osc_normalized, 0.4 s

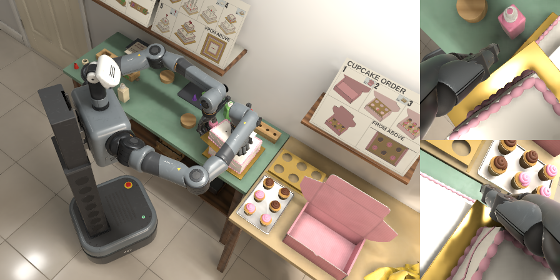R 559 -267 184, -13 45 -88, 23 -85 -47, 0, tips 67 95 79, 27 81 105, 6 85 111, -16 79 106. L 493 -206 192, 17 -63 -76, 20 -73 65, 0, tips 67 -95 79, 27 -81 105, 6 -85 111, -16 -79 105. Base. Camera -156 -1057 1632, 35 47 -81, 88 -47 10

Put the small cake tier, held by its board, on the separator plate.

[0.288, 0.002, 0.018, -0.009, 0.001, 0.211, 1.00, 0.000, 0.000, 0.000, 0.000, 0.000, 0.000, 0.000, 0.000, 0.000, 0.000, 0.000, 0.000, 0.247, -0.049, 0.019, 0.003, 0.009, 0.210, 1.00, 0.000, 0.000, 0.000, 0.000, 0.000, 0.000, 0.000, 0.000, 0.000, 0.000, 0.000, 0.000, 0.000, 0.000, 0.000]
